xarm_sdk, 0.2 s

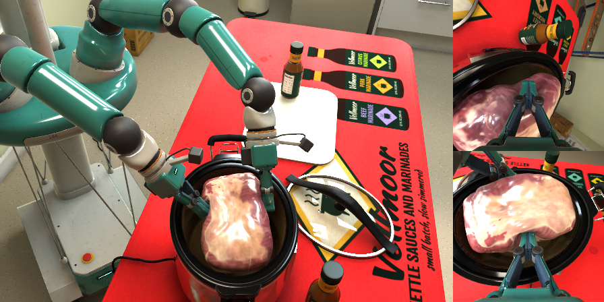R 726 127 218, 50 46 -73, 75 -66 10, 0. L 789 251 222, 58 -22 -78, 66 -43 62, 0. Camera 1233 -159 970, -59 40 -70, 53 85 3
right.set_servo_cartesian([726.3, 126.5, 217.5, 172.4, -42.4, 53.9])
right.set_gripper_position(0)
left.set_servo_cartesian([788.8, 250.8, 221.5, 141.8, -5.9, 61.5])
left.set_gripper_position(0)

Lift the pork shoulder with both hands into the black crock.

right.set_servo_cartesian([728.2, 136.0, 209.3, 170.9, -40.3, 54.4])
right.set_gripper_position(4)
left.set_servo_cartesian([784.8, 237.5, 207.8, 142.8, -4.2, 62.2])
left.set_gripper_position(1)
